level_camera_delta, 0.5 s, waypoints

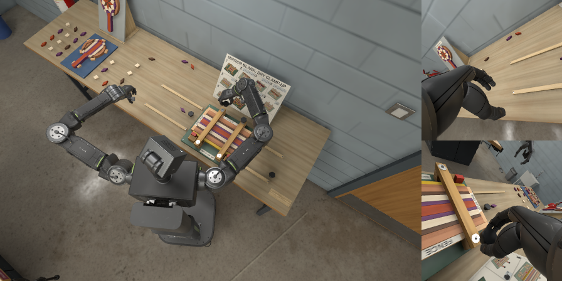R 85 1197 750, 1 100 0, -100 1 9, 29, tips 13 19 104, 20 60 105, 5 60 105, -8 36 47, -18 35 43. L -442 1127 747, 1 100 0, -9 0 -100, 46, tips 12 -10 105, 20 -69 105, 5 -68 106, -8 -34 55, -18 -33 50. Base. Camera 1355, 0 92 39, 100 0 0

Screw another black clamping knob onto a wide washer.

R506502502500501501485t502515497i499492498m500493498r500499501l501500500 L506500502500500501499t500500500i500500500m500500500l500500500 B496513511
